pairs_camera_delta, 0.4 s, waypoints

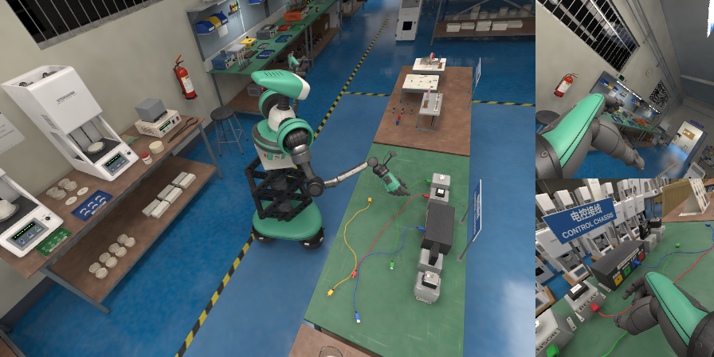R 706 60 1351, 86 41 31, -9 72 -69, 18, tips 15 24 124, 15 70 125, 7 43 73, -10 41 64, -22 40 58. L 221 -856 1873, 49 -61 62, 85 50 -18, 96, tips 15 12 123, 21 -106 124, 4 -106 125, -13 -107 122, -28 -104 102. Base. Camera 1170, -18 -71 -68

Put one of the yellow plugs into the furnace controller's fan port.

R: position x=-71 y=+9 z=-3 rotation rx=-5.0 ry=-18.2 rz=-18.8 grip=-1 thumb thumb_x=+0 thumb_y=+1 thumb_z=+0 index index_x=+0 index_y=+0 index_z=+0 middle middle_x=+0 middle_y=+0 middle_z=+1 ring ring_x=+0 ring_y=-1 ring_z=+2 little little_x=+1 little_y=+0 little_z=+2 | L: position x=+0 y=+0 z=+0 | base forward=+0 left=+0 turn_left=+0.0
